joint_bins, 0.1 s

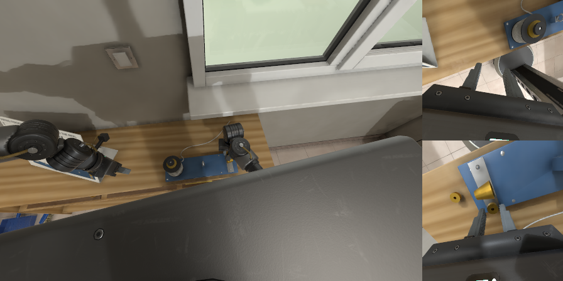R joints 1 1 -19 94 18 -96 13, 396 -178 64, -3 0 -100, 21 98 -1, 29. L joints 82 54 -118 125 -51 -21 -66, 370 290 229, 5 -20 -98, -62 -78 12, 46. Torso joints 914. Base. Camera 112 -13 849, 43 -11 -90, -24 -97 0

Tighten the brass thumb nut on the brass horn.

128 126 134 127 109 127 97 68 128 128 128 127 128 128 127 106 128 128 128 128
